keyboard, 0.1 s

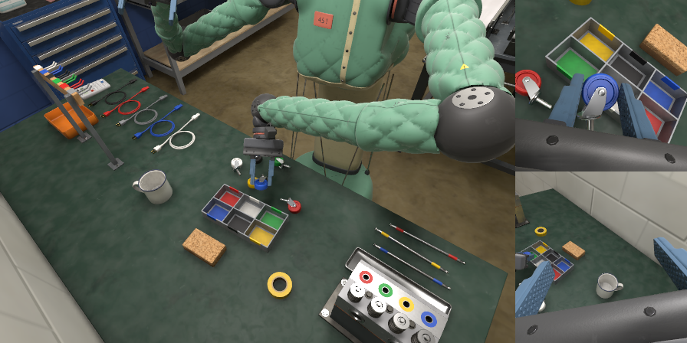R -313 278 789, -1 36 -93, -92 -37 -13, 110. L -50 650 511, -13 64 -76, -99 -8 10, 38. Camera 760, -7 76 64, 100 9 0

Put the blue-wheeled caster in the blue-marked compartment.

L> a20 f1 s6 k2 q3 l1 x10
